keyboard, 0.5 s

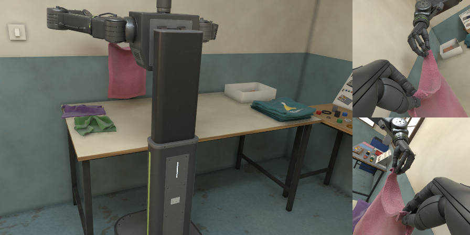R -208 210 1863, -38 91 -19, -92 -38 1, 0, tips 11 31 105, 17 44 106, 2 44 106, -10 39 102, -24 40 92. L -367 210 1784, 37 91 19, -55 38 -74, 2, tips 11 -31 105, 14 -46 106, 3 -46 106, -11 -39 102, -23 -40 92. Base. Camera 658, 2 36 93, 100 -6 0

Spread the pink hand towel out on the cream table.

R> a2 s1 x1 L> a3 s1 x2 B -3 -16 0.0
